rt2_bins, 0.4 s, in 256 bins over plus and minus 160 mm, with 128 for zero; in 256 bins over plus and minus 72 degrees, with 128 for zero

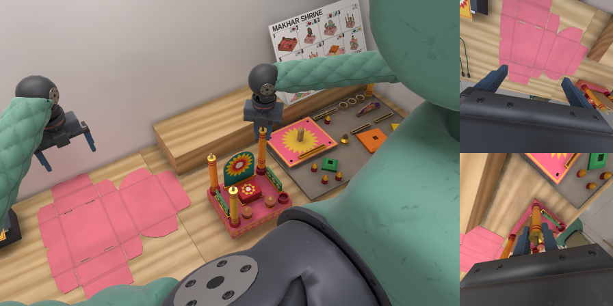R 640 -215 229, 0 0 -100, -70 -71 0, 24. L 809 303 318, 0 0 -100, 0 -100 0, 110. Base. Camera 7 294 1043, 57 -35 -74, -56 -83 -4

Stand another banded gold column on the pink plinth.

0 128 128 114 128 128 128 253 128 128 128 128 128 128 0 128 128 128
